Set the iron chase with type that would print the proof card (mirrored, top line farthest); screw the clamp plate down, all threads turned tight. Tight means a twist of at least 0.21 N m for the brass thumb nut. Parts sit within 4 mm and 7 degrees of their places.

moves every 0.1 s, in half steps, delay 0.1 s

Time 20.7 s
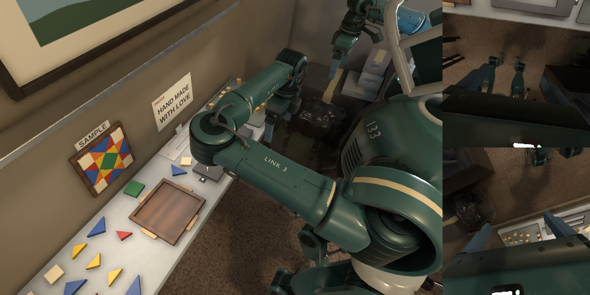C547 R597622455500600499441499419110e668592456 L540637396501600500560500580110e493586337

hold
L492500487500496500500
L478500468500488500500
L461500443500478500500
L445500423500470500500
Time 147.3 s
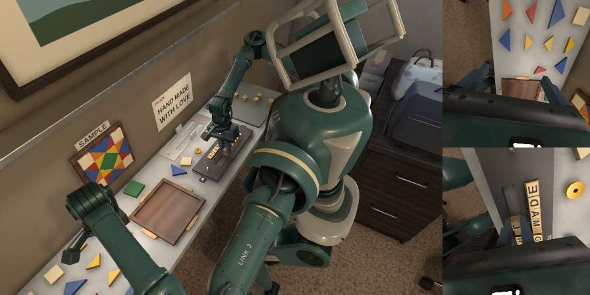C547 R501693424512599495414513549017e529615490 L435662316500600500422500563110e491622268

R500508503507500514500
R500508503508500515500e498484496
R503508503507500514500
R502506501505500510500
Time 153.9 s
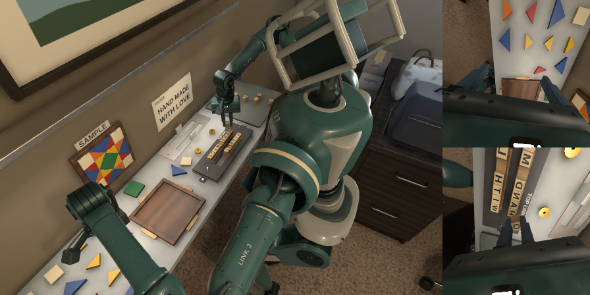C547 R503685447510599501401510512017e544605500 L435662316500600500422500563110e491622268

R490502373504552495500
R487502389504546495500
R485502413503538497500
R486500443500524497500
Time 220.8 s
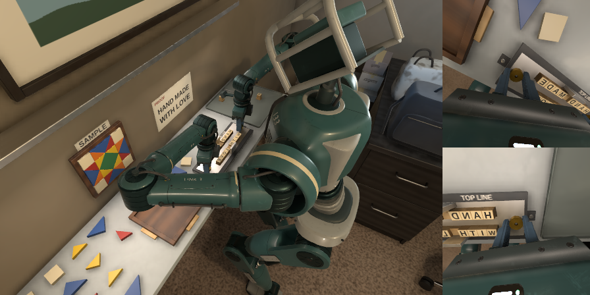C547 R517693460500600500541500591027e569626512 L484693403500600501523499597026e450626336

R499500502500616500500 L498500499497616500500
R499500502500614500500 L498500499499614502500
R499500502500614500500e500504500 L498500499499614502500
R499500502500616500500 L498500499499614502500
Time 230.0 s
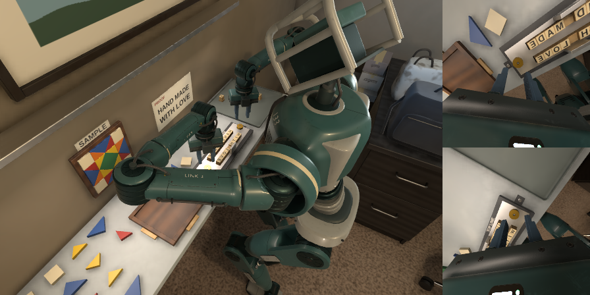C547 R520676462500600500598500518035e576619513 L484676399500600500597500524035e451613331

R542456531 L496456449
R547464535 L495464444500500500500
R547470535 L497470442
R538478527 L498480453
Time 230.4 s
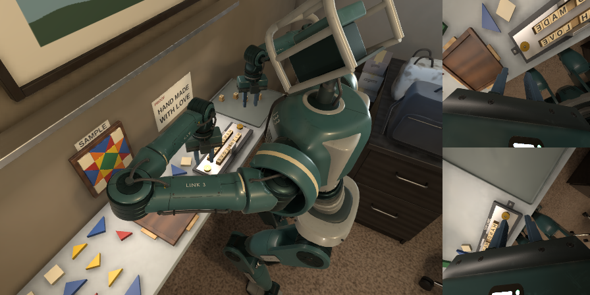C547 R527668468500600500598500518035e587618513 L483668389500600500597500524035e453611320

R526486519 L498486469
R513494509 L497494485
hold
hold
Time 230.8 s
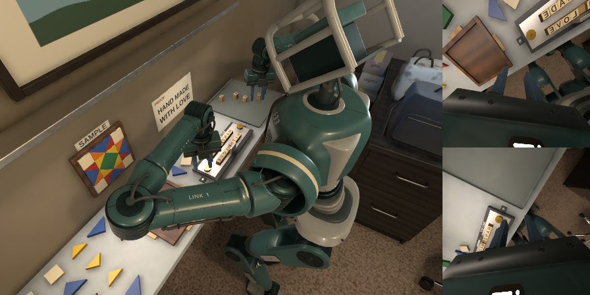C547 R533665472500600500598500518035e596618512 L482664382500600500597500524035e455611312

hold
hold
hold
hold
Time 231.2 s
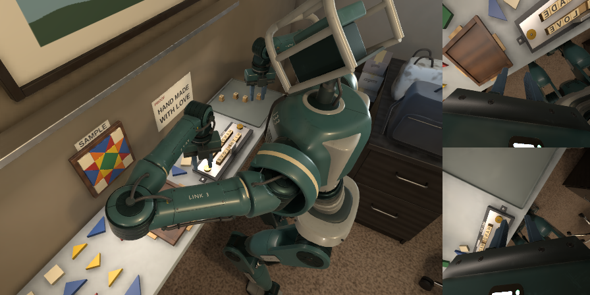C547 R533665472500600500598500518035e596618512 L482664382500600500597501524035e455611312

hold
hold
hold
hold
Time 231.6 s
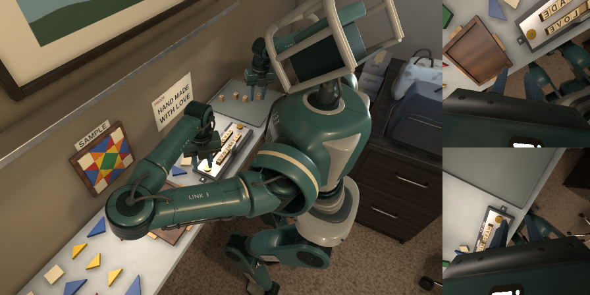C547 R533665472500600500598500518035e596618512 L482665382500600500597500524035e455611312

done
